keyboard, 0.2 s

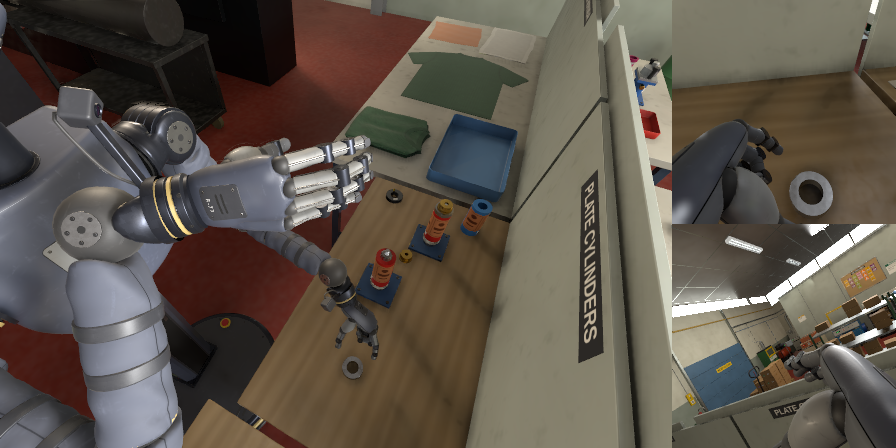R -17 220 280, 63 18 76, 76 -38 -53, 96, tips 15 -12 123, 21 106 124, 4 106 125, -13 107 122, -28 104 102. L 72 855 249, -16 84 -52, -96 0 29, 55, tips 15 1 124, 15 -95 125, 6 -43 74, -10 -40 66, -22 -39 60. Base. Camera 918, 2 79 62, 100 -2 0

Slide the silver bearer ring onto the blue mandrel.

L> d1
